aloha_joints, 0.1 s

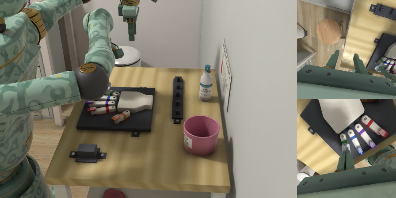R joints 112 -15 -83 87 -127 118 87, 399 153 67, 0 1 -100, -43 -90 -1, 2. L joints 117 71 -75 113 156 -142 -81, 476 362 143, 1 1 -100, 0 -100 -1, 45. Torso joints 147. Base. Camera 638 -901 725, -7 82 -57, 100 7 -2
[2.036, 1.240, -1.301, 1.970, 2.728, -2.472, -1.413, 0.41, 1.954, -0.253, -1.447, 1.519, -2.218, 2.058, 1.527, 0.02, 0.147, 0.000, 0.000, 0.000]

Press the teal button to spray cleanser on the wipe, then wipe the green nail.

[2.035, 1.240, -1.301, 1.969, 2.727, -2.472, -1.414, 0.41, 1.940, -0.252, -1.458, 1.520, -2.223, 2.049, 1.530, 0.01, 0.147, 0.000, 0.000, 0.000]
